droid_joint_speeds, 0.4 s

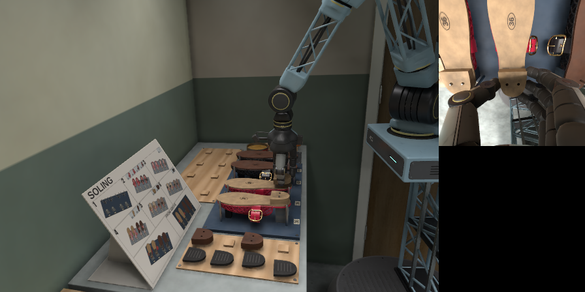R joints -44 26 -37 133 27 29 88, 509 80 110, -1 -5 -100, -21 -98 5, 46, tips 0 -34 176, 30 35 178, 0 36 178, -30 23 176. Torso joints 489. Camera 593 1146 604, 12 -94 -33, -99 -10 -6

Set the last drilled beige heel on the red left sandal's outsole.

[0.04, 0.03, 0.04, 0.01, 0.04, -0.04, -0.04, 0.79, 0.000, 0.000, 0.000, 0.000, 0.000, 0.000, 0.000, 0.000, 0.000, 0.000, 0.000, 0.000, 0.000]
